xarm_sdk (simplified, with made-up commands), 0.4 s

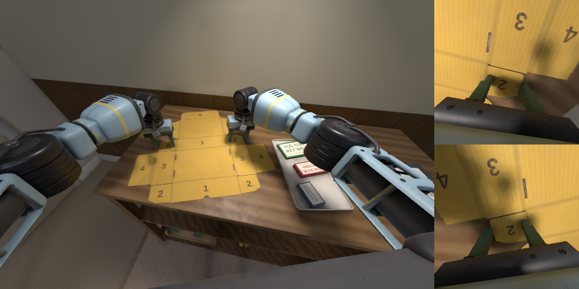R 672 -162 14, 1 4 -100, -1 100 4, 61. L 672 168 14, 0 -5 -100, -1 100 -5, 60. Base. Head -7 46. Camera 198 -9 481, 69 -8 -72, -12 -99 0
right.set_servo_cartesian([672.1, -162.4, 13.9, 177.5, 0.4, -179.3])
right.set_gripper_position(471)
left.set_servo_cartesian([672.4, 167.7, 14.1, -177.3, -0.3, -179.2])
left.set_gripper_position(461)
base.move(0.0, 0.0, 0.0)
head.move(-6.8, 45.8)

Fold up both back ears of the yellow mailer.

right.set_servo_cartesian([671.5, -143.3, 55.8, 174.2, 0.8, -178.8])
right.set_gripper_position(433)
left.set_servo_cartesian([673.2, 148.7, 56.1, -173.6, -0.1, -179.8])
left.set_gripper_position(431)
base.move(0.1, 0.0, 0.0)
